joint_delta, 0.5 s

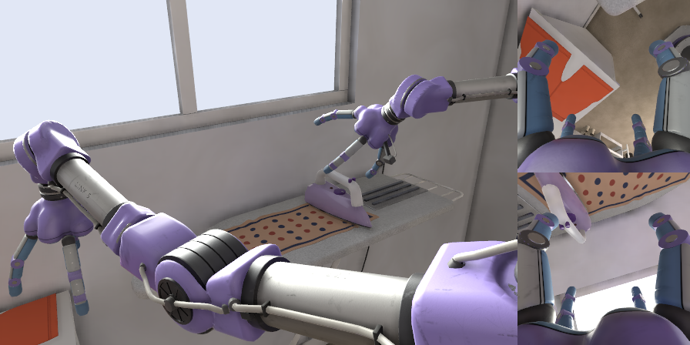R joints -1 95 132 68 -69 62, 594 -426 1155, 75 -13 -64, 65 28 71, 195, tips 0 -110 179, 109 0 179, 0 109 179, -109 0 179. L joints 68 3 42 51 -134 117, 800 300 1043, 7 0 -100, -35 -94 -3, 195, tips 0 110 179, 110 0 179, 0 -110 179, -110 0 179. Camera 91 510 1491, 63 -69 -36, -75 -66 -4

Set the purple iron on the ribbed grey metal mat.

R518491458578486433476t500515500i483500500m500483500r517500500
